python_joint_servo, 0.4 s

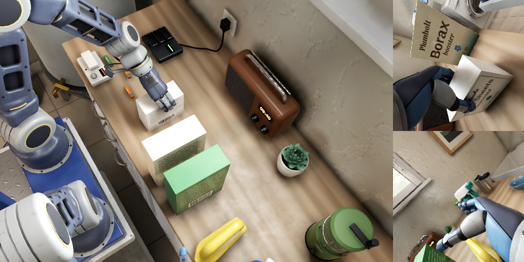R joints 96 16 4 142 89 90 -60, 403 -402 243, 81 57 9, 58 -81 -10, 81, tips 13 -10 103, 18 89 104, 3 90 105, -11 90 102. L joints 18 10 14 135 63 40 -152, 558 57 94, 30 1 -95, 0 100 1, 58, tips 12 -4 105, 18 -75 106, 3 -74 106, -10 -74 102. Torso joints 491. Camera 322 -438 964, 27 36 -89, 84 -55 4
right.servo_j([1.675, 0.280, 0.067, 2.483, 1.557, 1.573, -1.054])
right.gripper.move(0.081)
right.move_thumb(0.013, -0.010, 0.103)
right.move_index(0.018, 0.089, 0.104)
right.move_middle(0.003, 0.090, 0.105)
right.move_ring(-0.011, 0.090, 0.102)
left.servo_j([0.315, 0.183, 0.248, 2.353, 1.099, 0.706, -2.654])
left.gripper.move(0.058)
left.move_thumb(0.012, -0.004, 0.105)
left.move_index(0.018, -0.075, 0.106)
left.move_middle(0.003, -0.074, 0.106)
left.move_ring(-0.010, -0.074, 0.102)
torso.move(0.491)

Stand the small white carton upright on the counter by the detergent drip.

left.gripper.move(0.041)
left.move_thumb(0.014, -0.019, 0.104)
left.move_index(0.018, -0.067, 0.106)
left.move_middle(0.003, -0.069, 0.105)
left.move_ring(-0.010, -0.072, 0.102)
